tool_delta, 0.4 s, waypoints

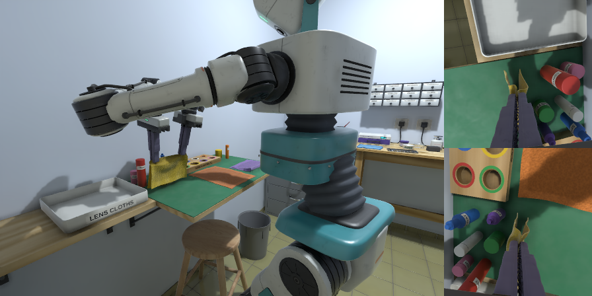R -172 203 876, -21 98 -2, 79 15 -60, 3. L -255 203 767, -8 99 15, -79 -15 60, 3. Base. Camera 336, 0 21 98, 100 1 0

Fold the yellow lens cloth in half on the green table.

R500488493506500499501 L499512494493500501501 B500500500
